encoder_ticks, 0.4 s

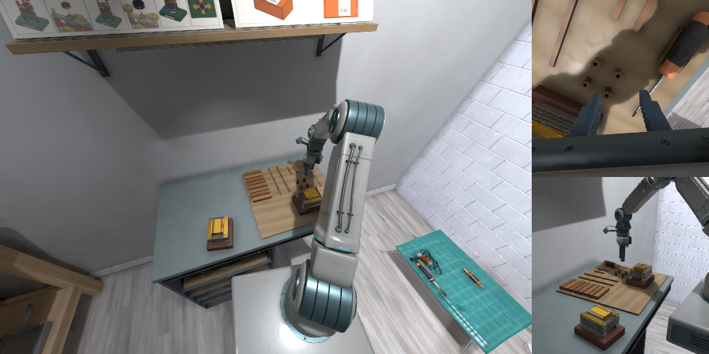R joints 26 45 11 88 -10 48 -54, 602 -191 100, -1 0 -100, 67 -74 0, 46. Torso joints 587. Base. Camera 2 136 748, 67 -11 -73, -17 -99 0
2348,2559,2169,3052,1930,2595,1432,46,587,0,0,2048

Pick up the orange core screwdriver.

2314,2668,2120,2854,1979,2675,1589,46,587,0,0,2048
